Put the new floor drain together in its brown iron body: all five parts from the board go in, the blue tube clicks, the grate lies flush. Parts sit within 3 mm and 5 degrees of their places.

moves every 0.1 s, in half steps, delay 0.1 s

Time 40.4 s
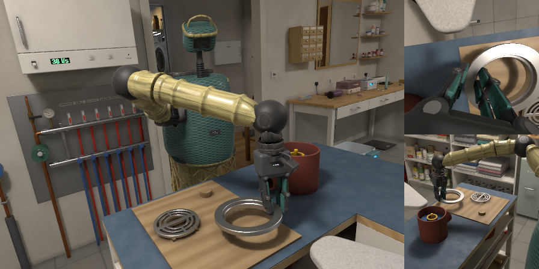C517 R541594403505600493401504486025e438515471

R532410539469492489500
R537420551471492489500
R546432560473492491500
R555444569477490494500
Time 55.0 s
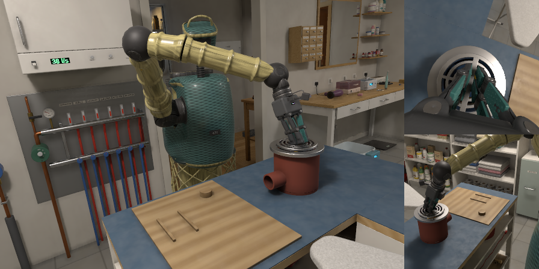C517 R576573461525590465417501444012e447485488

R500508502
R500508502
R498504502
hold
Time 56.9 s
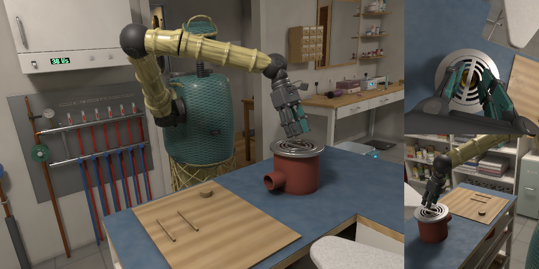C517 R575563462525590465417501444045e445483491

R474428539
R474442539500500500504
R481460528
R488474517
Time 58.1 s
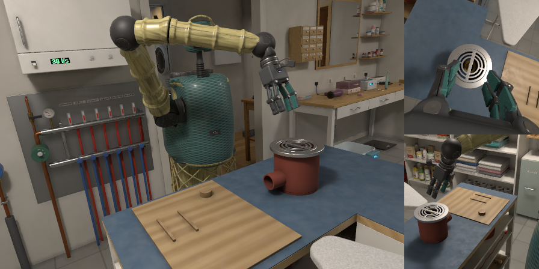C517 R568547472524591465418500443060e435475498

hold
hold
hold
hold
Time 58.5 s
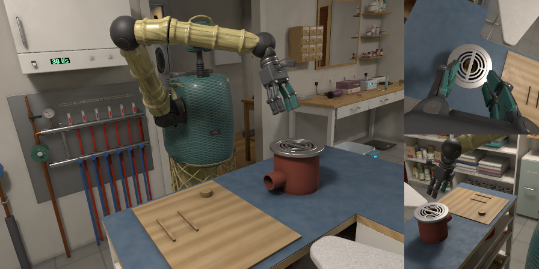C517 R568547472524591465418500443060e435475498

done
